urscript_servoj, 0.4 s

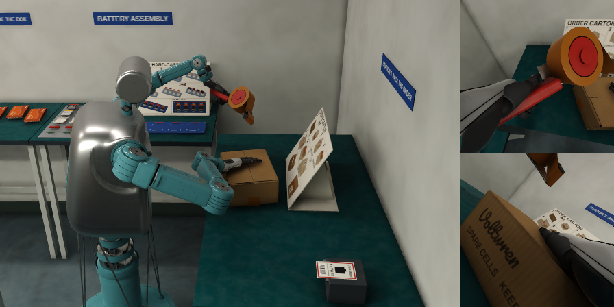R joints 76 16 -92 110 1 -80 85, 531 50 48, 42 13 -90, 86 24 44, 29, tips 54 104 74, 26 143 97, 4 153 102. L joints 93 75 -60 92 99 -85 48, 515 387 233, -18 -56 -81, -90 -24 37, 0, tips 63 -97 79, 22 -44 78, 5 -43 70. Torso joints 221. Base. Camera 73 -1706 1066, 21 87 -45, 97 -24 -1
servoj([1.3203, 0.2740, -1.6001, 1.9250, 0.0109, -1.4007, 1.4807]) # right
rq_move(177) # right
set_thumb([0.054, 0.104, 0.074]) # right
set_index([0.026, 0.143, 0.097]) # right
set_middle([0.004, 0.153, 0.102]) # right
servoj([1.6313, 1.3102, -1.0391, 1.6068, 1.7239, -1.4793, 0.8326]) # left
rq_move(255) # left
set_thumb([0.063, -0.097, 0.079]) # left
set_index([0.022, -0.044, 0.078]) # left
set_middle([0.005, -0.043, 0.070]) # left
set_torso([0.221])
set_base([0.000, 0.000, 0.0000])

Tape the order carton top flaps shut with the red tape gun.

servoj([1.3189, 0.2708, -1.6021, 1.9101, 0.0431, -1.3960, 1.4682]) # right
rq_move(217) # right
set_thumb([0.052, 0.104, 0.075]) # right
set_index([0.028, 0.139, 0.101]) # right
set_middle([0.004, 0.146, 0.109]) # right
servoj([1.6682, 1.2531, -0.9953, 1.6327, 1.5702, -1.3803, 0.4630]) # left
set_thumb([0.065, -0.096, 0.079]) # left
set_index([0.022, -0.044, 0.072]) # left
set_middle([0.005, -0.044, 0.063]) # left
